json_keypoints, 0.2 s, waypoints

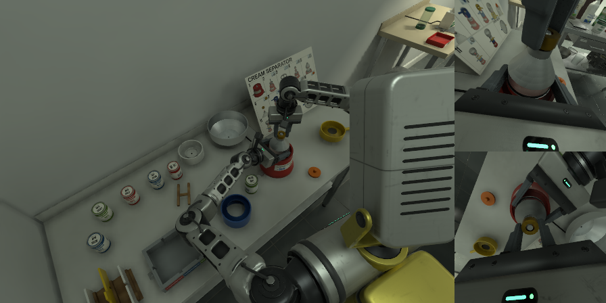R 497 -126 200, 1 0 -100, 46 89 0, 32. L 497 -124 120, 15 -93 -33, -99 -16 0, 85. Base. Camera 22 306 873, 58 -24 -78, -45 -89 -6
{"right": {"points": [496.7, -125.6, 320.4, 485.3, -149.3, 200.4, 509.5, -102.9, 200.3]}, "left": {"points": [478.5, -12.4, 159.1, 445.1, -132.7, 119.8, 548.5, -115.9, 120.1]}, "base": [0.0, 0.0, 0.000]}

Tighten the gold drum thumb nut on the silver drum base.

{"right": {"points": [496.9, -125.2, 320.8, 479.4, -138.3, 200.6, 516.3, -111.9, 201.0]}, "left": {"points": [478.3, -11.7, 159.3, 450.4, -131.4, 120.2, 543.8, -115.8, 120.3]}, "base": [-0.1, 0.0, 0.000]}
